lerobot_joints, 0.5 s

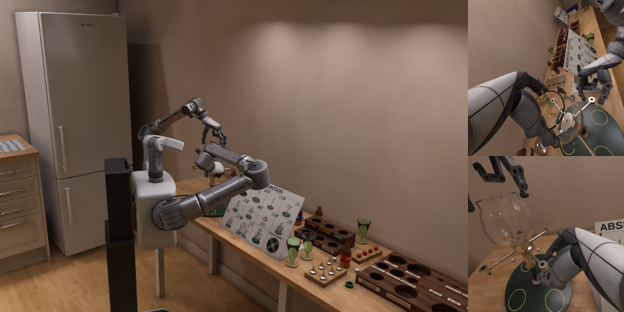R joints 108 21 -62 113 -121 70 -49, 377 273 1034, -12 69 -71, 99 17 0, 19, tips 15 26 134, 17 75 136, 7 47 78, -11 44 69. L joints 2 108 49 118 126 -85 15, 414 379 1175, 0 0 -100, -84 54 0, 100, tips 9 7 133, 26 -109 135, 7 -109 136, -11 -44 70. Torso joints 552. Base. Camera -147 -1698 1782, 30 91 -30, 95 -30 3
{"right_j1.pos": 107.6, "right_j2.pos": 21.4, "right_j3.pos": -61.8, "right_j4.pos": 113.1, "right_j5.pos": -120.8, "right_j6.pos": 70.5, "right_j7.pos": -49.2, "right_grip.pos": 19, "right_thumb_x.pos": 14.5, "right_thumb_y.pos": 25.8, "right_thumb_z.pos": 134.0, "right_index_x.pos": 16.7, "right_index_y.pos": 75.5, "right_index_z.pos": 135.6, "right_middle_x.pos": 6.6, "right_middle_y.pos": 47.0, "right_middle_z.pos": 77.7, "right_ring_x.pos": -10.6, "right_ring_y.pos": 44.2, "right_ring_z.pos": 69.0, "left_j1.pos": 2.3, "left_j2.pos": 108.0, "left_j3.pos": 49.0, "left_j4.pos": 117.6, "left_j5.pos": 125.9, "left_j6.pos": -85.2, "left_j7.pos": 14.7, "left_grip.pos": 96, "left_thumb_x.pos": 9.3, "left_thumb_y.pos": 6.7, "left_thumb_z.pos": 133.4, "left_index_x.pos": 26.0, "left_index_y.pos": -109.1, "left_index_z.pos": 135.2, "left_middle_x.pos": 6.7, "left_middle_y.pos": -109.3, "left_middle_z.pos": 135.5, "left_ring_x.pos": -10.6, "left_ring_y.pos": -44.0, "left_ring_z.pos": 69.6, "t1.pos": 551.5, "forward.pos": 0.0, "left.pos": 0.0, "turn_left.pos": 0.0}

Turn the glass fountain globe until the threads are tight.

{"right_j1.pos": 106.2, "right_j2.pos": 22.7, "right_j3.pos": -61.9, "right_j4.pos": 112.8, "right_j5.pos": -120.4, "right_j6.pos": 67.4, "right_j7.pos": -52.7, "right_grip.pos": 13, "right_thumb_x.pos": 15.5, "right_thumb_y.pos": 29.9, "right_thumb_z.pos": 134.0, "right_index_x.pos": 16.2, "right_index_y.pos": 69.6, "right_index_z.pos": 135.6, "right_middle_x.pos": 6.7, "right_middle_y.pos": 46.9, "right_middle_z.pos": 80.3, "right_ring_x.pos": -10.7, "right_ring_y.pos": 43.5, "right_ring_z.pos": 71.3, "left_j1.pos": 2.2, "left_j2.pos": 108.2, "left_j3.pos": 48.9, "left_j4.pos": 117.7, "left_j5.pos": 125.9, "left_j6.pos": -84.9, "left_j7.pos": 14.8, "left_grip.pos": 87, "left_thumb_x.pos": 10.3, "left_thumb_y.pos": 0.4, "left_thumb_z.pos": 133.4, "left_index_x.pos": 26.0, "left_index_y.pos": -103.1, "left_index_z.pos": 135.2, "left_middle_x.pos": 6.6, "left_middle_y.pos": -105.2, "left_middle_z.pos": 135.5, "left_ring_x.pos": -10.6, "left_ring_y.pos": -43.8, "left_ring_z.pos": 70.7, "t1.pos": 551.5, "forward.pos": 0.1, "left.pos": 0.0, "turn_left.pos": 0.0}
